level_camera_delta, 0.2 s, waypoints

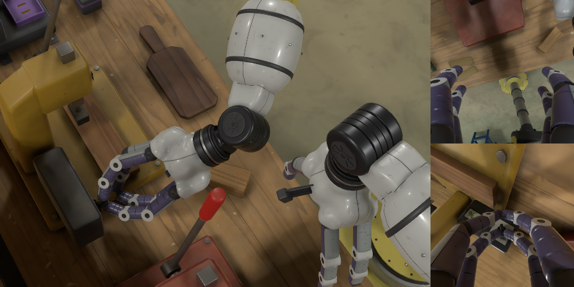R -135 1462 645, -79 58 -19, 54 51 -68, 0, tips 29 -10 233, 29 11 234, -29 15 235, -29 -15 235. L 277 1269 511, 0 100 0, -23 0 97, 202, tips 29 117 235, 29 -117 235, -29 -117 235, -29 117 235. Camera 1552, 5 88 47, 100 -6 0

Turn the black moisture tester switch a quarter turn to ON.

R504504490446535484500t500499500i500498499m500494498r500505498 L500500500
